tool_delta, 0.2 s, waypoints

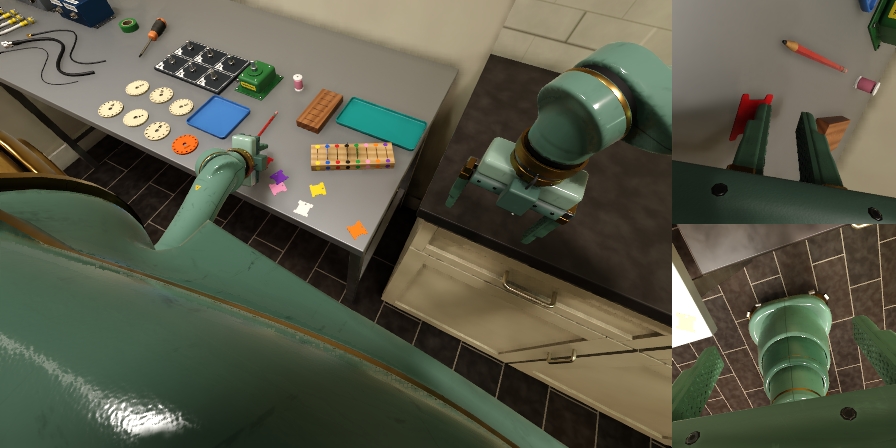R 237 387 222, 0 100 0, 85 0 -53, 110. L -193 580 526, 17 60 78, 14 -80 58, 23. Camera 606, 0 88 47, 100 0 0

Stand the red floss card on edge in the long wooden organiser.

R500500500500500500500 L512474471501491506501
